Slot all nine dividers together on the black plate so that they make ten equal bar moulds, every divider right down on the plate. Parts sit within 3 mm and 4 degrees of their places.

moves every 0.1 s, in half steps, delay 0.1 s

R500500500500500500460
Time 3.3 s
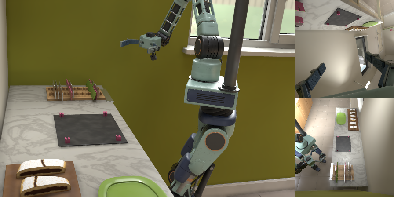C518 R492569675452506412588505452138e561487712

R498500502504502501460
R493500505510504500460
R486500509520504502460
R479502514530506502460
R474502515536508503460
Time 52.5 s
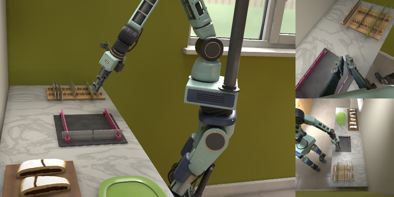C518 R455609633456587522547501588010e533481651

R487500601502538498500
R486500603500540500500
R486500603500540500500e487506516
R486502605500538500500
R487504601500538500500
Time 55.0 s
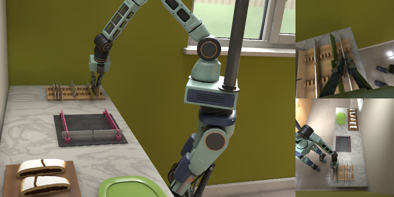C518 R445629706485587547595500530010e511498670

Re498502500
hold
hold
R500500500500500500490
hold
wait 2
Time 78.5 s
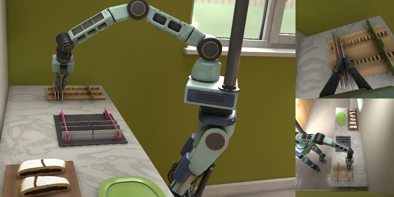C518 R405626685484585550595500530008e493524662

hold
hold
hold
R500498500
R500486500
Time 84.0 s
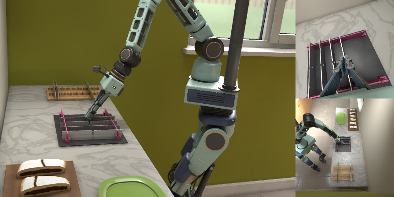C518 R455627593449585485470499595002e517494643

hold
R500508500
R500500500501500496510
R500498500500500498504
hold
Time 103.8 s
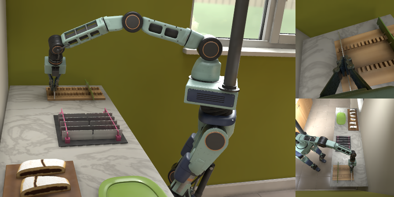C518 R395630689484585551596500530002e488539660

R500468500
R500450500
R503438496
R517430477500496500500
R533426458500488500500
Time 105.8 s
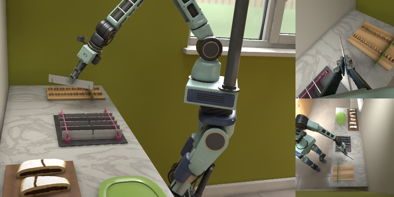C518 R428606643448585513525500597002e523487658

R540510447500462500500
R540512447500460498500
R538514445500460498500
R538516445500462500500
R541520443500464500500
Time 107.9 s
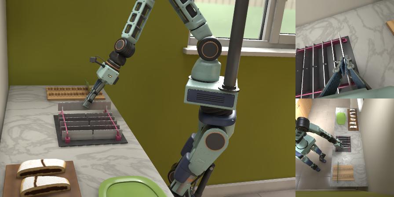C518 R449623616450585482469501595002e519490661

R498524500
R496526499
R496524499
R496522499
R498520500
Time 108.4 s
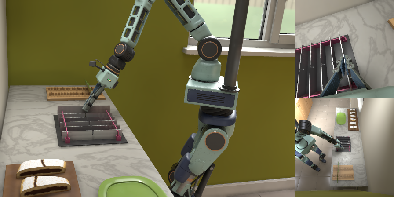C518 R448627615450585482469501595002e515493663

R498524500
R498530500
R500524500
R500520500
hold
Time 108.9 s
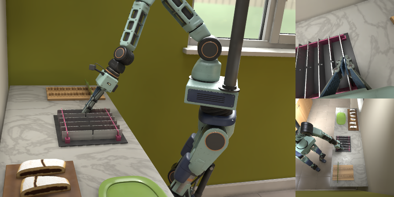C518 R448631615449584482469501595003e512497664

R500516500
hold
R500514500
R500508500
R500502500500500498510
R500500500500500498504
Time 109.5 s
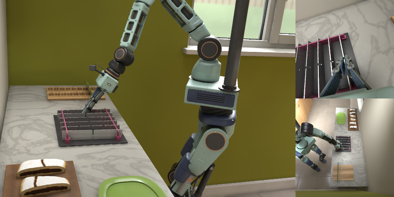C518 R448631615449584482469501595002e512497664

hold
hold
R500498500
R500486500
R500472500
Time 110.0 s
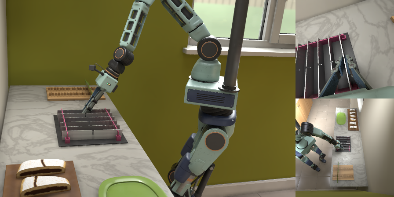C518 R448631615450585482469501595010e512496664

R500454500
R499444504500502500500
R496436530500508500500
R492440556500516500500
R490454567498526500500
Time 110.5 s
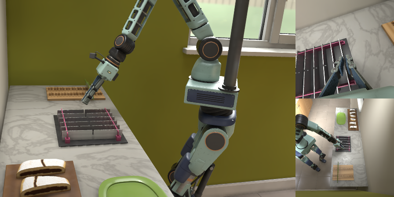C518 R447617620449585485473501596010e524486658

R490474565500534498500
R491486563500538498500
R492488560500538498500
R492492566502540498500
R493494562502540498500
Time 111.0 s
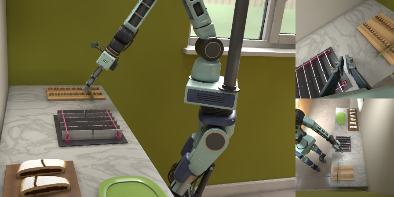C518 R445611637448585501505502600010e533481652

R492496558500538498500
R491496561500538498500
R491496563500538498500
R491496563500538500500
R493498562500538500500
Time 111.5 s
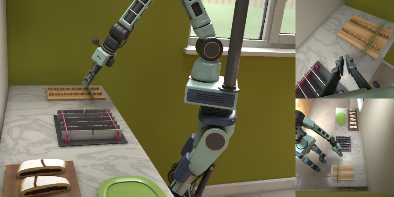C518 R442609654453586519540501592010e531482655

R493498562500540500500
R491500561500538498500
R491502561500538498500
R491502561500538500500
R493502562500538500500
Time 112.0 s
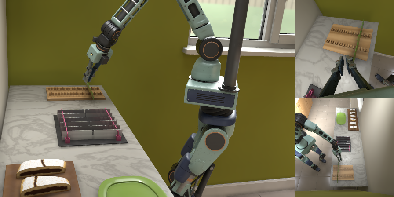C518 R440609670464587534569501572010e527484658

R491504561498538500500e474518505
R491506561498538500500
R491506561500538500500
R493510564500536498500
R491516570500530500500
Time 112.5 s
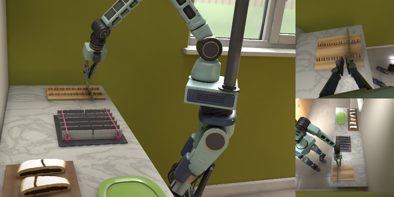C518 R438611687479587544590500543010e519490660

R491522572500522500500
R493524554
R495522525
R498512508
hold
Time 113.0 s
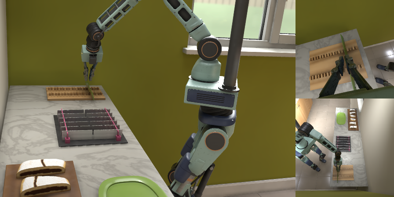C518 R436616700485588546595500531010e513496666

hold
hold
R501502496
R501504496502502500500
R501510496
R500516498
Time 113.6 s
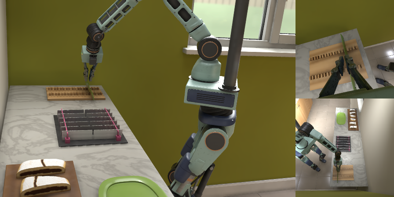C518 R436617700485587547595500530010e512496665

R502516502
R505512503
R512510502
R516510503
R509516504
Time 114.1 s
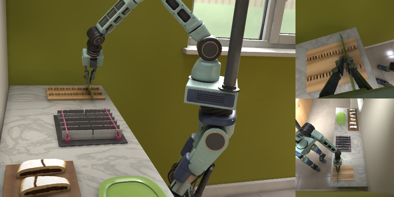C518 R438620700485587547595500530010e511497665

R504522501
R500516500
R500506500
R500500500
R500500500500500500490
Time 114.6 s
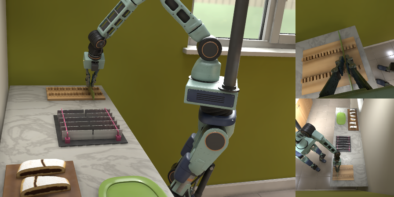C518 R439624701485587547595500530010e510499664

hold
hold
hold
R500498500
R500484500
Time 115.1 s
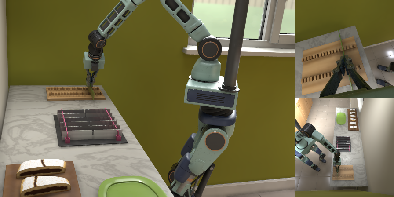C518 R439624701485587547595500530002e510499664

R500468500e517484497
R500450500e525476499
R501440494e530470502
R503432474e536466495
R507432446e536468483
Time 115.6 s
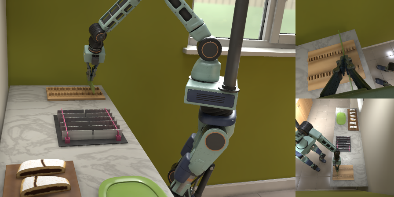C518 R439614700485587547595500530002e515494665

R511444420500500500500e533472470
R513462407
R515476401
R516482397
R514488395
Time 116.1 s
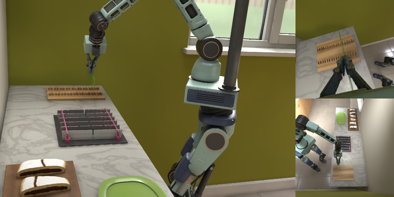C518 R442601680485587547595501530002e523487657

R514490397
R514494397
R514496397498500500500e500506459
R516500397e499510457
R516502395e495514456
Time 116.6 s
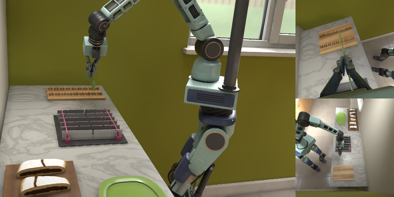C518 R446599651485587547595500530002e524488647

R514504395
R514504393
R514508395
R514510397
R514514395498498500500
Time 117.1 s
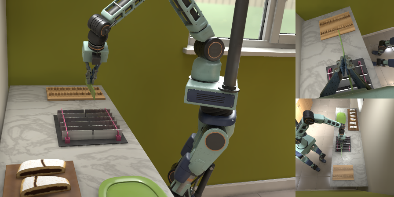C518 R450600623485587547595500530002e521493635

R516516397e491534445
R516522397e492540439
R515528399
R512534413
R508536432
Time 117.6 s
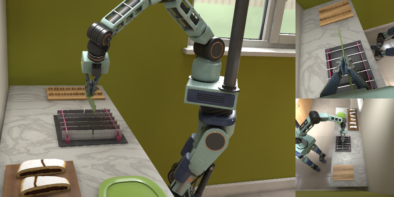C518 R454605595485587547595500530002e518503620

R505534456
R502526480
hold
R500502500
hold
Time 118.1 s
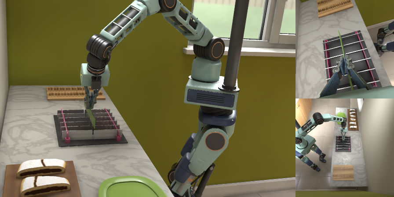C518 R456612585485587546595500531002e516511613

hold
R497508504
R495514505502500498500
R495516503
R498514500
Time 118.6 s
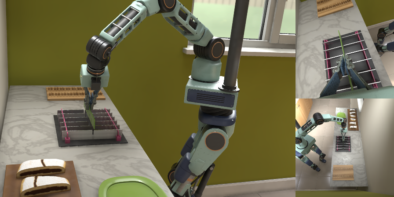C518 R455614585485587547595500530002e515512613

R502514500
R502516500
R500518500
R500520500
R500522502
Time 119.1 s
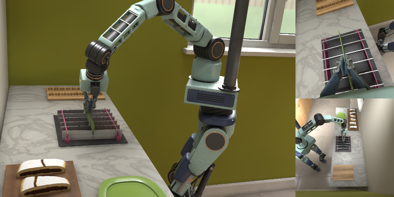C518 R455618586486587547595499530002e514515612

R498526502
R497526504
R497526504
R500526502
R500522500
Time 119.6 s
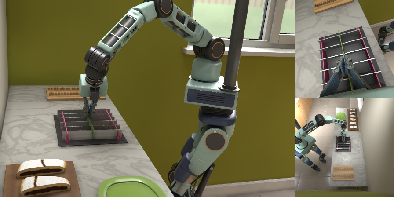C518 R455623586486587547595499530002e513517612

R500522500
R500522500e500510490
R500524500
hold
hold
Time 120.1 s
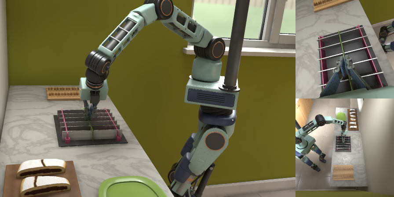C518 R455626586485587548595500530002e513519610

R500512500
R500502500498500498510
R500500500498500500504
hold
hold
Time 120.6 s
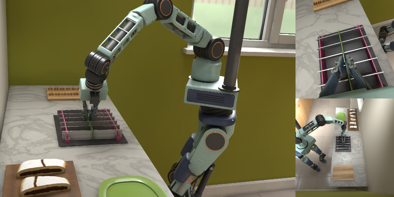C518 R455626586485587547595499531015e513518610

R498496500
R500488500
R500476500
R500462500
R502448498500500498540
